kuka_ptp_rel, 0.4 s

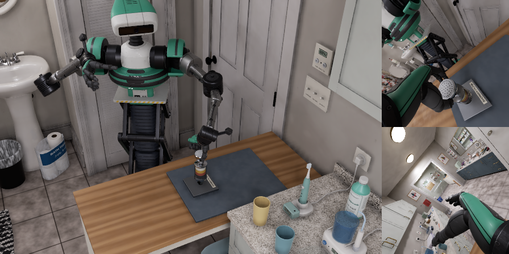R joints 76 41 -44 118 -144 58 -44, 526 -23 625, 43 90 0, 90 -43 -3, 96, tips 15 -12 123, 21 106 124, 4 106 125, -13 107 122, -28 104 102. L joints 88 42 -95 48 115 -115 -146, 478 350 206, -2 -3 -100, 91 42 -3, 50, tips 13 -15 124, 24 -81 125, 5 -80 125, -10 -42 56, -22 -42 51. Torso joints 355. Base. Camera 1957 417 1390, -82 -6 -57, -7 100 -1

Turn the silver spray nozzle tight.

R: PTP_REL {A1 -0.05, A2 0.08, A3 0.04, A4 0.00, A5 0.05, A6 -0.07, A7 -0.02}
L: PTP_REL {A1 0.23, A2 0.13, A3 0.24, A4 0.61, A5 -0.02, A6 0.35, A7 0.31}
L: GRIP(35.9)
